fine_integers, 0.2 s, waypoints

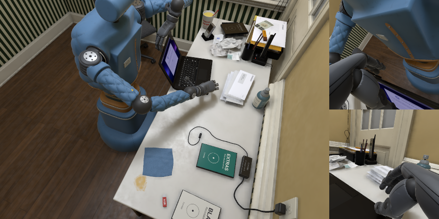R 648 84 58, 2 64 -76, 81 44 39, 29, tips 17 24 123, 26 69 125, 6 70 124, -15 70 121. L 328 133 259, 9 9 -99, 46 88 12, 96, tips 17 9 123, 29 -102 125, 6 -103 125, -18 -103 121. Camera 709 -804 1025, -21 52 -82, 93 38 0
64773,8408,5800,-12404,-24024,-8944,2904,1716,2403,12348,2557,6945,12454,560,6968,12427,-1464,7000,12122,32805,13284,25947,7379,29851,1706,9556,1680,933,12302,2866,-10219,12480,560,-10326,12461,-1763,-10300,12103

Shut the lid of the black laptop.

64762,8358,5841,-12427,-24026,-8941,2934,1703,2399,12434,2544,6909,12460,560,6974,12423,-1499,6991,12126,31824,14189,24928,9719,29192,1834,9541,1695,903,12373,2886,-10206,12504,560,-10331,12455,-1799,-10301,12099
